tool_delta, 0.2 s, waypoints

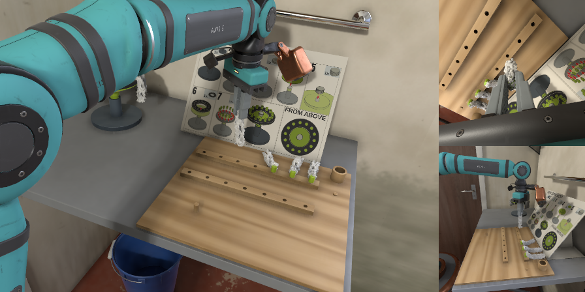R 77 381 715, 0 100 0, -52 0 85, 13. Camera 545, 4 56 83, 100 -7 0

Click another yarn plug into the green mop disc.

R528547495500500527487
